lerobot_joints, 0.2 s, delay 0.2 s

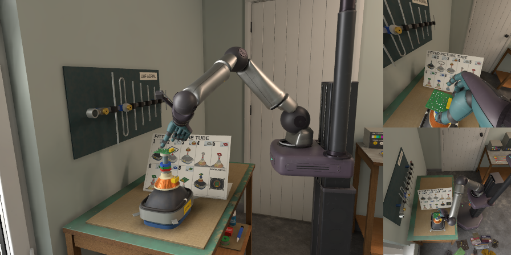R joints -11 44 46 84 109 -99 0, 549 199 319, 54 -11 -83, -17 -99 2, 50, tips 15 2 125, 15 91 126, 6 43 74, -10 40 66, -21 39 59. Torso joints 760. Base. Camera 243 1130 552, 22 -96 -18, -98 -22 -3
{"j1.pos": -11.4, "j2.pos": 44.4, "j3.pos": 46.5, "j4.pos": 84.4, "j5.pos": 108.8, "j6.pos": -98.9, "j7.pos": -0.1, "grip.pos": 52, "thumb_x.pos": 14.5, "thumb_y.pos": 2.2, "thumb_z.pos": 124.7, "index_x.pos": 15.1, "index_y.pos": 90.7, "index_z.pos": 125.8, "middle_x.pos": 6.2, "middle_y.pos": 43.2, "middle_z.pos": 74.3, "ring_x.pos": -9.9, "ring_y.pos": 40.0, "ring_z.pos": 65.9, "little_x.pos": -21.4, "little_y.pos": 39.4, "little_z.pos": 59.1, "t1.pos": 760.1, "forward.pos": 0.0, "left.pos": 0.0, "turn_left.pos": 0.0}

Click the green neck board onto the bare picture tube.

{"j1.pos": -8.7, "j2.pos": 36.1, "j3.pos": 49.8, "j4.pos": 91.3, "j5.pos": 113.9, "j6.pos": -100.4, "j7.pos": 0.6, "grip.pos": 52, "thumb_x.pos": 14.6, "thumb_y.pos": 2.3, "thumb_z.pos": 124.8, "index_x.pos": 14.4, "index_y.pos": 91.6, "index_z.pos": 125.7, "middle_x.pos": 6.2, "middle_y.pos": 43.2, "middle_z.pos": 74.4, "ring_x.pos": -9.9, "ring_y.pos": 39.9, "ring_z.pos": 65.9, "little_x.pos": -21.1, "little_y.pos": 39.5, "little_z.pos": 59.2, "t1.pos": 760.1, "forward.pos": 0.0, "left.pos": 0.0, "turn_left.pos": 0.0}
